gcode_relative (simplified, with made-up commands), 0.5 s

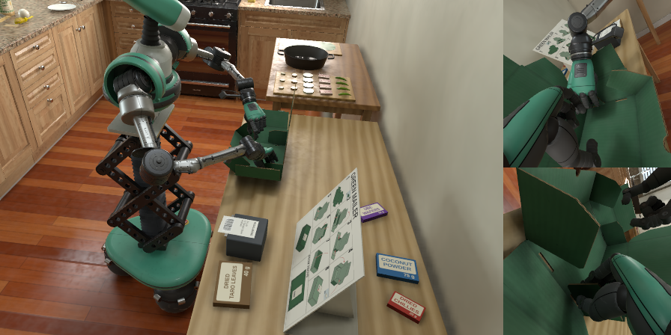R 501 -123 30, 45 6 -89, -7 100 3, 0, tips 17 37 124, 24 50 126, 4 49 124, -12 48 120, -28 88 110. L 428 -5 112, 16 -19 -97, -39 89 -24, 29, tips 16 -17 109, 16 -79 115, 6 -43 74, -10 -40 65, -21 -39 59. Base. Camera 519 -1400 935, -5 82 -57, 99 10 5

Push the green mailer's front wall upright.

T1 G91 G1 X0.0 Y0.0 Z0.0 A0.0 B0.0 C0.0 S0.3
T2 G91 G1 X-52.1 Y-25.3 Z5.0 A-14.2 B-6.1 C14.2 S26.1
T2 M100 (thumb) -0.2 0.8 -1.5
T2 M100 (index) 0.3 0.5 -3.8
T2 M100 (middle) 0.0 -0.1 -0.6
T2 M100 (ring) 0.1 0.9 -0.1
T2 M100 (little) -1.2 -0.1 0.3
